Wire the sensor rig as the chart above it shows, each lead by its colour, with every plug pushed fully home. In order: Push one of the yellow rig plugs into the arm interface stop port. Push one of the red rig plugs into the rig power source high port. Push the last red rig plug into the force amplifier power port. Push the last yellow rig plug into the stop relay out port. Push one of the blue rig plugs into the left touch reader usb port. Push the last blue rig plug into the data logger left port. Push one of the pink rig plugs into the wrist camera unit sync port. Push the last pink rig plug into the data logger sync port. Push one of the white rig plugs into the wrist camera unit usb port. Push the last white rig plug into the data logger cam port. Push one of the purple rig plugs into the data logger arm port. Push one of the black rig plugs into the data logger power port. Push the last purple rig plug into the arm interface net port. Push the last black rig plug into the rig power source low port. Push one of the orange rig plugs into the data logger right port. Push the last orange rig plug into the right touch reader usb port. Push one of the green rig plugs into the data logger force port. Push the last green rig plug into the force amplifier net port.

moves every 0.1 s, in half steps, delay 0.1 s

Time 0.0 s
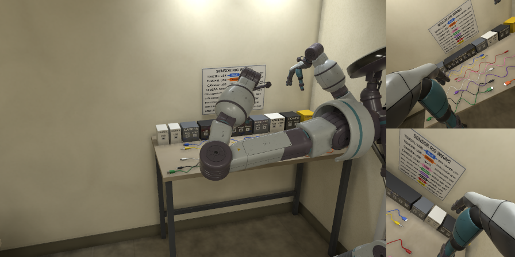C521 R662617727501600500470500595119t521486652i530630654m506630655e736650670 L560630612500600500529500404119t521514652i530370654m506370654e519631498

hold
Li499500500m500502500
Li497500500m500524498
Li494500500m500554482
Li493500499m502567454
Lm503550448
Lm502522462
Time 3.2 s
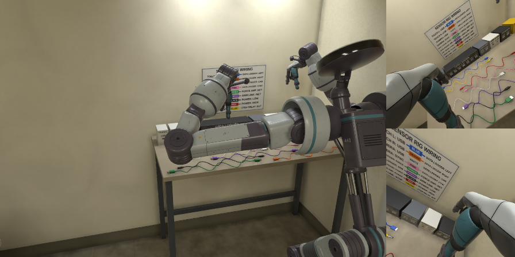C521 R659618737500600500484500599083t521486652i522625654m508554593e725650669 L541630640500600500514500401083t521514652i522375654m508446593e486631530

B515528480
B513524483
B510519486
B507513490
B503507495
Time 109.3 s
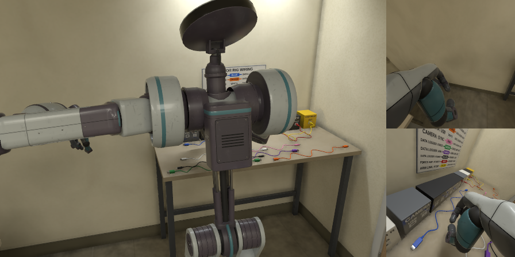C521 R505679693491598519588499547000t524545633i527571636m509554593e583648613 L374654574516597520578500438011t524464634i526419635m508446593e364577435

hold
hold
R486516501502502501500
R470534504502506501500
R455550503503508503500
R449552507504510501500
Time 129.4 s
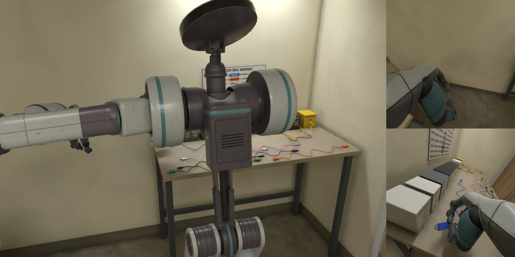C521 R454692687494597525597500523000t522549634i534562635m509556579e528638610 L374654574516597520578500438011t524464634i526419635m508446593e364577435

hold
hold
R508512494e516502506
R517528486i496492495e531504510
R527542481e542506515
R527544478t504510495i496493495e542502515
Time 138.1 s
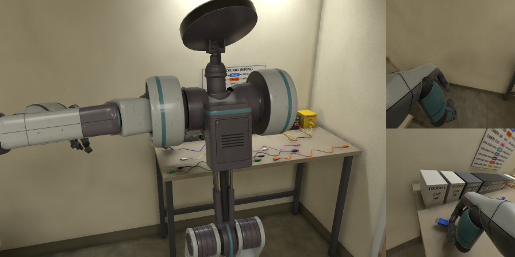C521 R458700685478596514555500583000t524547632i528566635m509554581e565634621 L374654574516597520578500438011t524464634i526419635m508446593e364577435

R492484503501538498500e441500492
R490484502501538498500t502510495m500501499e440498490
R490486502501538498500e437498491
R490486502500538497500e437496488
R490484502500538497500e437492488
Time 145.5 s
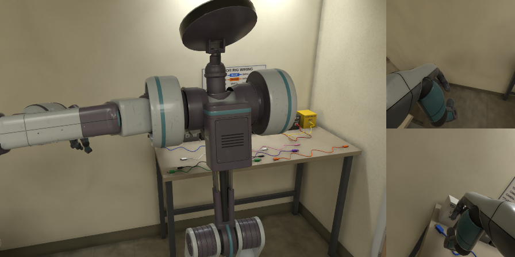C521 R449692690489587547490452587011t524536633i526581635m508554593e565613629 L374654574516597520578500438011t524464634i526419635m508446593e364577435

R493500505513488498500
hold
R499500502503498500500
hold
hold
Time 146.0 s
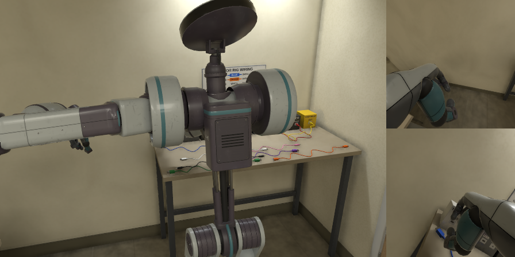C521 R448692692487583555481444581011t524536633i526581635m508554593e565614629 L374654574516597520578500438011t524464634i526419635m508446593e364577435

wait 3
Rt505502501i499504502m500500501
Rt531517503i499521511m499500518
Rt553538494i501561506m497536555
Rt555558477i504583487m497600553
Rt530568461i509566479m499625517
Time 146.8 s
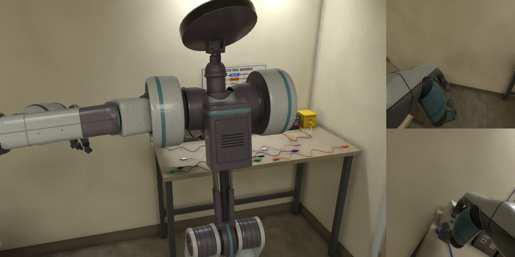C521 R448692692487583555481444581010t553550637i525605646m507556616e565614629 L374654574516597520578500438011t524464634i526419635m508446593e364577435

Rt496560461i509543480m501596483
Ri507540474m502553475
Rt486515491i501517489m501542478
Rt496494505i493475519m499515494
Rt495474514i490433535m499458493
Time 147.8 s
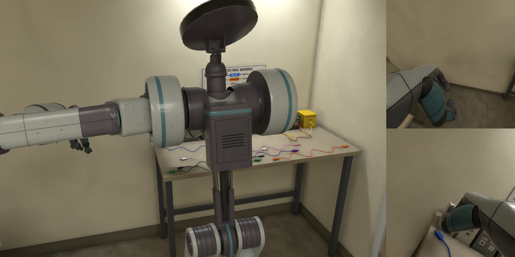C521 R448693691487582556481443580000t544570606i525574657m508556605e565615629 L374655573516597520578499438011t524464634i526419635m508446593e363577435

Rt495498496i500495499m500500494
R499506504t498500498i501495499m500500495
R496512523t498499498e487502500
R493522542t498499498e480506496
R491534550e474514493
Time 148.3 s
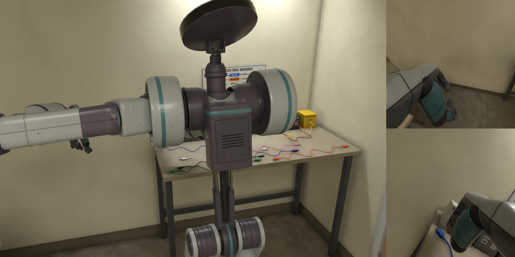C521 R447693694487583555481444580000t531554601i526562654m509554593e564614629 L374654574516597520578500438011t524464634i526419635m508446593e364577435

R492536543t499501499
R496534523
R501522508
hold
Rm500502502
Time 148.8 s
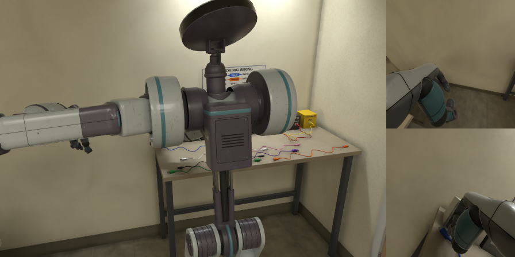C521 R446700701487582555481443580000t530554600i526560654m509553592e559619627 L374654574516597520578500438011t524464634i526419635m508446593e364577435

hold
hold
R502508507
R502510507
R502512507m499502502
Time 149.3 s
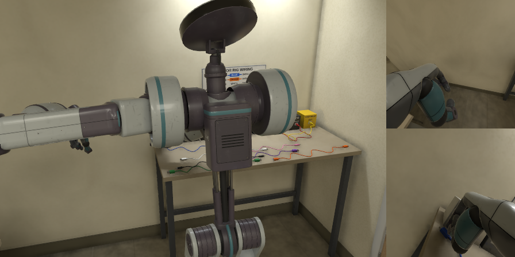C521 R446701701487582556481443580000t530554600i526560654m509554592e559619627 L374654574516597520578500438011t524464634i526419635m508446593e364577435

R501512508
R501512508
R499500504498500499500m500502502
hold
R499498507497498500500m500502502
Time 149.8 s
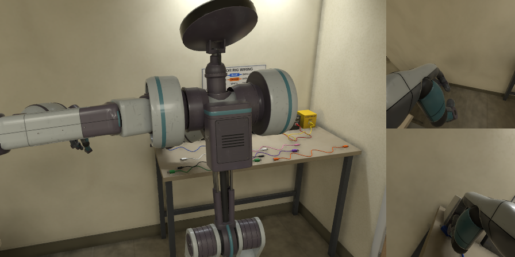C521 R446702701487582556482442580000t530554600i526560654m508554593e558621626 L374654574516597520578500438011t524464634i526419635m508446593e364577435

hold
R500500506
R500500506
R502500504496498499500
R504498495494498498500
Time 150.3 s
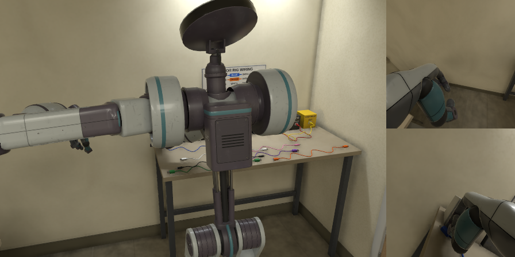C521 R446702701486582556482442580000t530554600i526560654m508554593e559620626 L374653574516597520578500438011t524464634i526419635m508446593e364577435

R505498485493498496500
R505498478
R507500474m500499499
R506500471500500500500m500498498e509496502
R504496480
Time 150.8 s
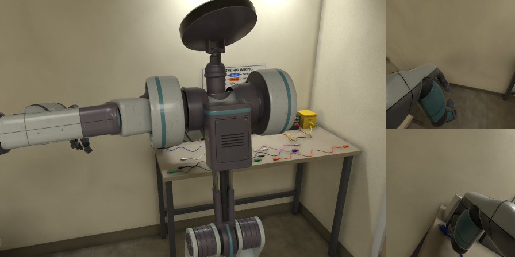C521 R447701697487584553480445581000t530554600i526560654m508556595e562619627 L374654574516597520578500438011t524464634i526419635m508446593e364577435

R501486493
R500474500
R500456500
R502446494e514466512
R503444487e515464513
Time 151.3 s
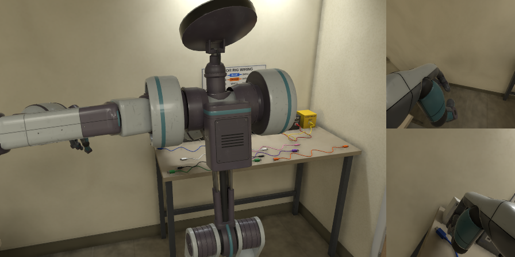C521 R447696695487583554480445581000t530554600i526560654m508554593e564616628 L374654574516597520578500438011t524464634i526419635m508446593e364577435

R502458486e512472508
R501480493
hold
hold
hold
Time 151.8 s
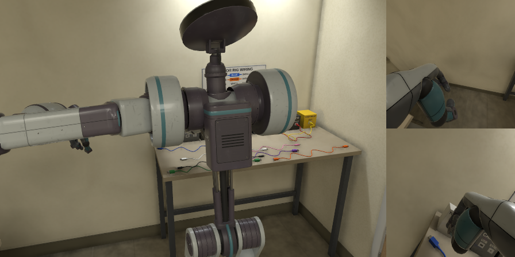C521 R448688692487583554480445581000t530554600i526560654m508554593e566611630 L374654574516597520578500438011t524464634i526419635m508446593e364577435

Rt500501502i499503501
Rt499500516i497518504
Rt496482543i496540505
Rt493448551i497552501
Rt493436535i498548497
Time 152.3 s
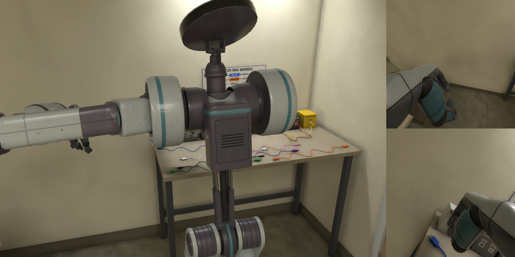C521 R448688692487584553480445581000t529553618i524576658m508554593e566611630 L374654574516597520578500438011t524464634i526419635m508446593e364577435

Rt495449511i499533495
Rt498476498i499521495
Rt500491498i500520495
Ri500521494
Rt500501500i500512496
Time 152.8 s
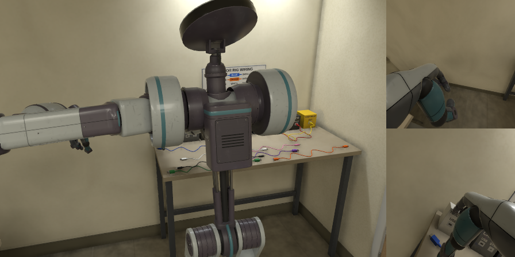C521 R448688691487584553480445581077t521488652i522616656m508554593e567611630 L374654574516597520578500438011t524464634i526419635m508446593e364577435

R503500505496504502500t500506501i500504498
R507504498489510504500t500509501i500498499
R512510492480516504500t500510501i499495500
R513514485476520506500t499511500i499490500
R513510485475522508500t500511500i500489500
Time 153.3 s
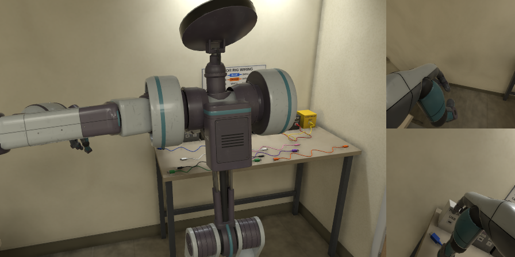C521 R449689690488587548486451586069t522496653i522616655m508554593e567612630 L374654574516597520578500438011t524464634i526419635m508446593e364577435

R512510486475522508500t500511500i500490498
R512512492474522509500t500510499i501491492e498508499
R513514498475524510500t500510494i501491487e498508499
R511514502477524512500t502511487i503491483e500512497
R510514503475522513500t502511482i502491488e501514496
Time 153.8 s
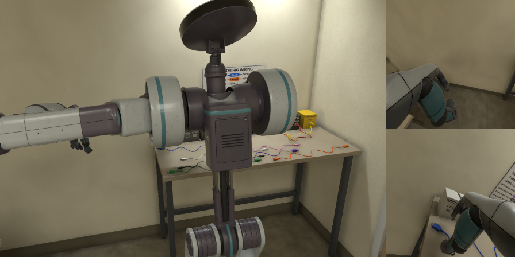C521 R453693687489595529508471595043t522513652i522598647m508554593e567615629 L374654574516597520578500438011t524464634i526419635m508446593e364577435

R510512503477522514500i502491493
R512512505478522516500t500506492i501490499
R510514501483520514500t500507497i501495500
R509508502484516513500t500510499i500495500
R507506501487512510500i501496500
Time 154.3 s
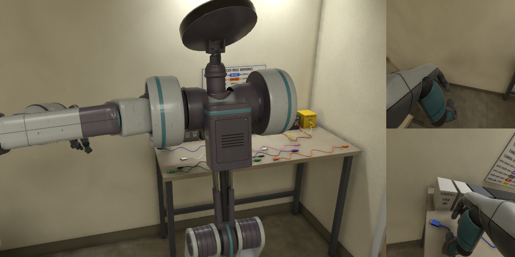C521 R455697687480597513529493596023t524526634i525584636m508554593e569620628 L374654574516597520578500438011t524464634i526419635m508446593e364577435

R506508500491510508500t500503500
R503504500496506505500t500501500i500498500
Rt501501500
Rt501503500
R500500500500500500500t500501499i500498499
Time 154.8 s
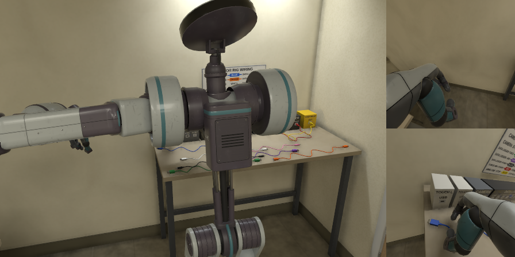C521 R456698687475597508536501593014t524533634i526580636m508554593e570622627 L374654574516597520578500438011t524464634i526419635m508446593e364577435

Ri500500499
Rt500500499i500499499
Rt500501500i500501500
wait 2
R493506505500496500500
R485512511500490500500t500501500
R477520517501484498500
R472522521503480500500e482500500
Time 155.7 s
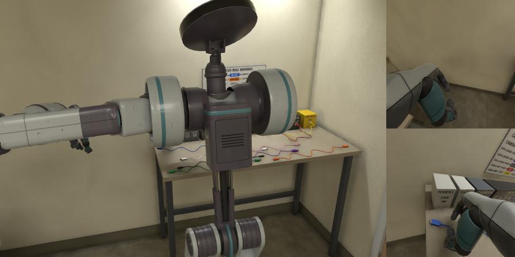C521 R455699688475597507533502594011t524536633i526580635m508554593e569622627 L374654574516597520578500438011t524464634i526419635m508446593e364577435

R476528516502482501500e483502498
R485530511502488501500
R493528505502494501500
R499524502
R500514500
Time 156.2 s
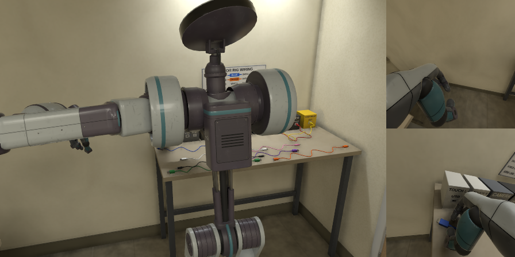C521 R450706691475597505521501598011t524536633i526580635m508554593e565624626 L374654574516597520578500438011t524464634i526419635m508446593e364577435

hold
hold
R500502500
R500506500
R500508500t500500501
R500500500t500499501
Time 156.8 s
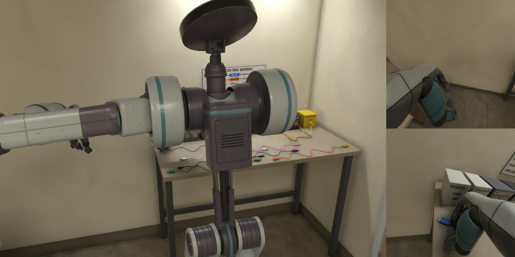C521 R450708691474597505520500598010t524537632i526580635m508554593e564625625 L374654574516597520578500438011t524464634i526419635m508446593e364577435

Rt500501500i500498500m500500499
Rt500503499i500496499m501500496
Rt500504498i500495498
Rt500504499m500500496
Ri500498499m500500496
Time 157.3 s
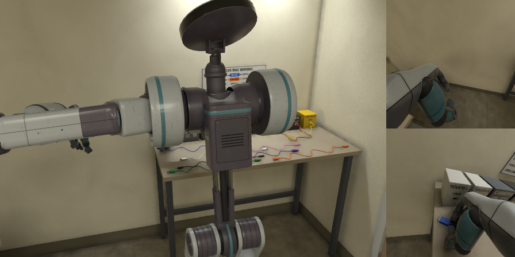C521 R450708691474597505520500598005t524540632i527576634m509554589e565625625 L374654574516597520578500438011t524464634i526419635m508446593e364577435

Rt500499502i500500502m500500504
R499500502t500501502i500498502
R497500503t500503502
Rt500504501i501496501
Rt500504500i501495500
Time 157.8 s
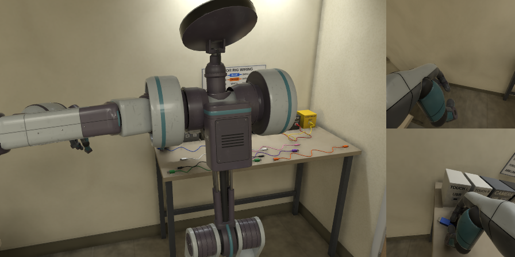C521 R449707692474597505520500598001t524543633i527574635m509554592e564625625 L374654574516597520578500438011t524464634i526419635m508446593e364577435

Rt499504500i500495500
Rt500500499i500499499
Rt500503497i500496497m500500498
Rt501506496i501494496m500499496
Rt501507497i502493496
Rt501508497m500500496
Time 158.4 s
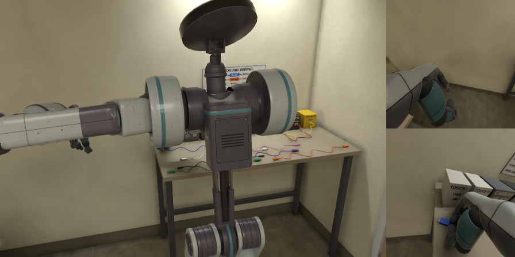C521 R449708692474597505520500598000t524543633i527572635m509554591e564625625 L374654574516597520578500438011t524464634i526419635m508446593e364577435

Rm500500496
Ri501492496m500500496
Rt500505498i500495498m500500499
Rt500501500i500499500m500500502
Rt500499500i500501500m500500503
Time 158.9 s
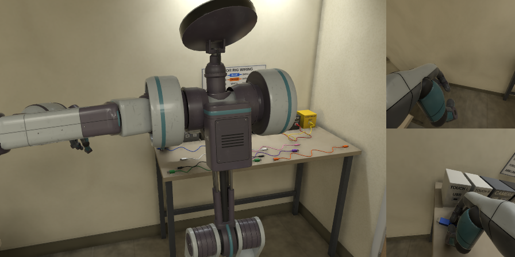C521 R449708692474597505520500598000t524543633i527573636m509554585e564625625 L374654574516597520578500438011t524464634i526419635m508446593e364577435

hold
Rt500498500i500502500
Rt500497500i500502500
Rt500495500i500504500
Ri500504500
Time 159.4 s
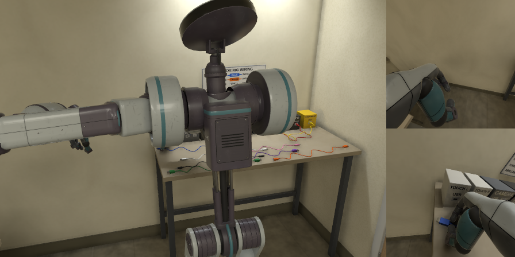C521 R449708692474597505520500598001t524542633i527574636m509554588e564625625 L374654574516597520578500438011t524464634i526419635m508446593e364577435

Rt500496500i500502500
Rt500499500
hold
R503500500t500502500
hold
R503500500
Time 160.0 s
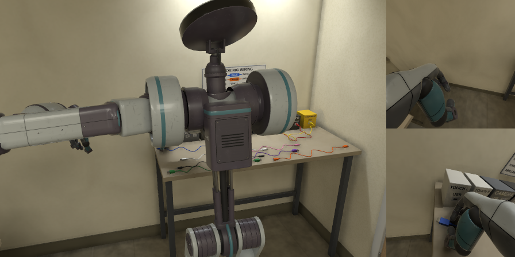C521 R450708692474597505520500598007t524538632i527577635m509554588e564625625 L374654574516597520578500438011t524464634i526419635m508446593e364577435

hold
Rm500500502
Rt500500501i499500500m500500503
Rm500501504
hold
Rt500502500i500497500
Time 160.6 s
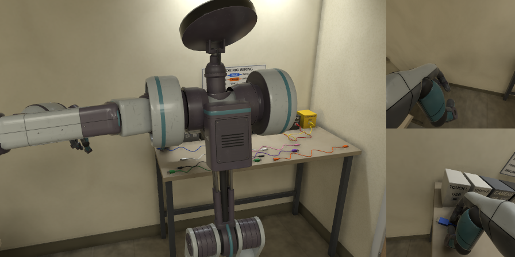C521 R450707692474597505520500598005t524540633i526577635m509554591e565625625 L374654574516597520578500438011t524464634i526419635m508446593e364577435

Rt500505500i501495500
hold
Ri501495500
Rt500503500i501495500
Ri500495500
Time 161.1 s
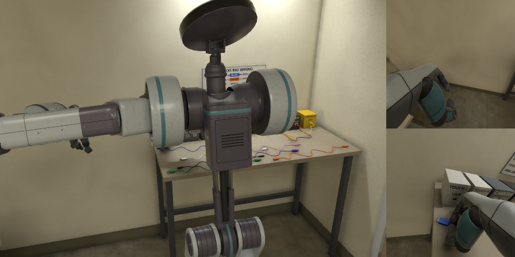C521 R450708692474597505520500598000t524544633i527572635m509554592e565625625 L374654574516597520578500438011t524464634i526419635m508446593e364577435

Rt500503500i500495500
Rt500504500
Rt500500499i500499499
Rt500503498i501496497m500500499
Rt500503498m500500497
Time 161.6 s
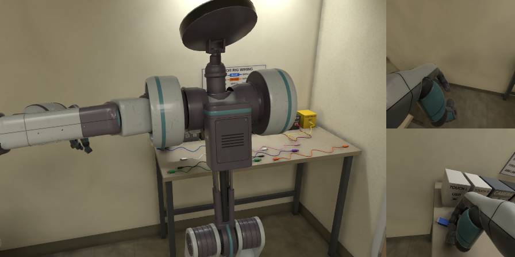C521 R450707692474597505520500598000t524547634i527567636m509554592e565625625 L374654574516597520578500438011t524464634i526419635m508446593e364577435

Rm500499496
Rt501504499i501495499m500500496
Rt500504499i500496499m500500496
Rm500500496
R501496498m500500496
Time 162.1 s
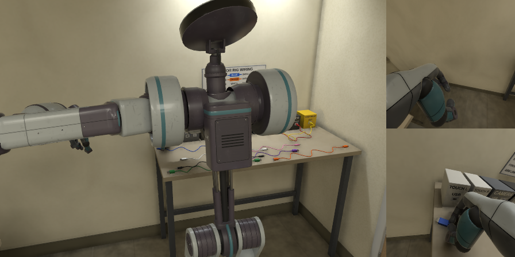C521 R450707692474597505520500598000t524546633i528566636m509554587e565625625 L374654574516597520578500438011t524464634i526419635m508446593e364577435

R501480496500502500500i501496498m500500496
R502466491500508500500
R505462485500518500500m500501497
R508470478500528497500t501504498e487492502
R509474474500536497500t501505498i501495498m500501498e479494500
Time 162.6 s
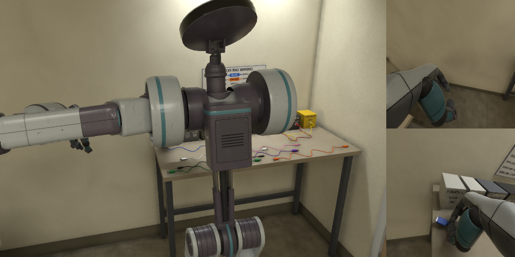C521 R451702690474596507527500596000t524547633i528565636m509555582e566623626 L374654574516597520578500438011t524464634i526419635m508446593e364577435

R507472477498540499500t501506497i501495497e473496498
R506472484498540499500i501494497m500500499e469498497
R505472488498540499500t501507497i501493496m500500499e463498497
R505474491500540497500t501508496
R505472491500540497500i501492495
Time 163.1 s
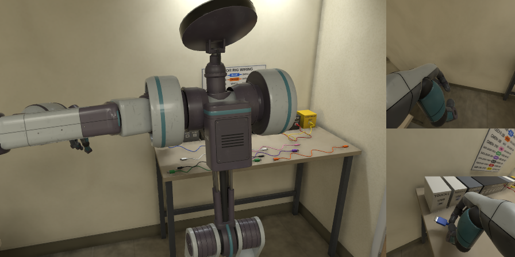C521 R453694686478596514557501582000t524547633i528565636m509556580e560622626 L374654574516597520578500438011t524464634i526419635m508446593e364577435

R506472490500540497500m500500499
R506472487498540499500
R507474485498538499500e463496494
R507476485500534497500e467494495
R505480488500528497500
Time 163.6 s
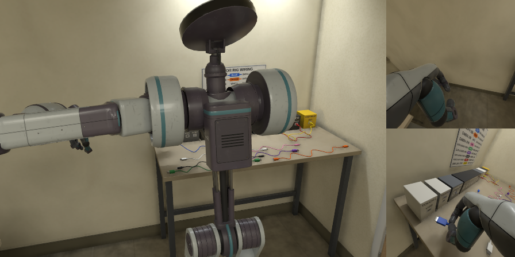C521 R455687683484597521582501558000t524547633i528565636m509556579e551623624 L374654574516597520578500438011t524464634i526419635m508446593e364577435

R502486489500522497500
Ri501493496
Rt501505498i501495498
Rt501504498i501496498
Rm500500501
